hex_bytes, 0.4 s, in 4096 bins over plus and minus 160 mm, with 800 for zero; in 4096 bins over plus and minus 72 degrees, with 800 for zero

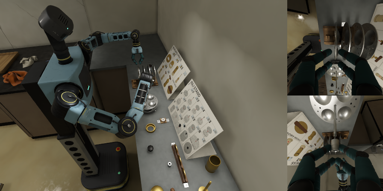R -17 707 870, -3 69 72, -100 0 -4, 13, tips 19 -14 131, 19 15 131, -19 6 128, -19 -6 128. L -79 718 1152, 3 98 -17, 99 0 17, 14, tips 18 15 131, 19 -15 131, -19 -16 131, -19 15 131. Base. Camera 945, -3 69 72, 100 5 0

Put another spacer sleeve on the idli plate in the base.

800800800800800800FFF8008008008008008008008008008008008008238128657FE818803DF4800800800800800800800800800800800800800800800
